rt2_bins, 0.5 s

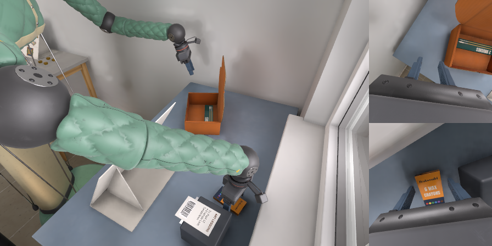R 853 -434 18, 0 0 -100, -69 -73 0, 83. L 755 261 162, 34 -5 -94, -14 -99 0, 41. Base. Camera 695 -821 700, 1 77 -64, 100 -4 -4

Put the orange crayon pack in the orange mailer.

0 128 128 128 128 128 128 148 128 128 128 128 128 128 161 128 128 128
